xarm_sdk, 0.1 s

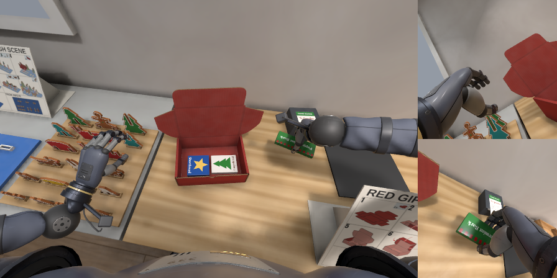R 467 -308 928, 0 -1 -100, 89 -47 0, 50, tips 14 9 124, 21 74 125, 4 74 125, -13 74 122, -27 69 109. L 401 254 998, 82 -28 -50, -48 16 -86, 55, tips 15 -12 124, 21 -82 125, 4 -82 125, -13 -82 122, -28 -84 109. Base. Head 0 56. Camera 122 0 1449, 57 0 -82, 0 -100 0
right.set_servo_cartesian([467.2, -307.5, 928.0, 179.9, 0.3, 62.3])
right.set_gripper_position(442)
right.move_thumb(14.2, 9.0, 124.4)
right.move_index(20.8, 73.9, 125.2)
right.move_middle(4.3, 73.8, 125.4)
right.move_ring(-12.6, 74.0, 121.7)
right.move_little(-27.1, 69.4, 109.1)
left.set_servo_cartesian([401.2, 253.6, 998.3, -120.3, -0.2, -109.0])
left.set_gripper_position(487)
left.move_thumb(15.4, -11.6, 124.3)
left.move_index(21.4, -81.5, 125.0)
left.move_middle(4.3, -81.7, 125.0)
left.move_ring(-12.8, -81.8, 121.9)
left.move_little(-27.8, -84.2, 108.8)
base.move(0.0, 0.0, 0.0)
head.move(0.0, 55.5)

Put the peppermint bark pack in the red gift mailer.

right.set_servo_cartesian([449.3, -262.4, 926.9, 180.1, -0.2, 71.8])
right.set_gripper_position(313)
right.move_thumb(13.4, 21.9, 123.4)
right.move_index(20.6, 67.1, 124.2)
right.move_middle(3.7, 68.6, 124.2)
right.move_ring(-12.4, 72.6, 121.9)
right.move_little(-27.1, 69.2, 109.1)
left.set_servo_cartesian([401.3, 253.7, 998.4, -120.2, -0.2, -109.0])
left.set_gripper_position(488)
left.move_index(21.3, -81.7, 125.0)
left.move_ring(-12.8, -81.6, 121.9)
left.move_little(-27.8, -84.4, 108.8)
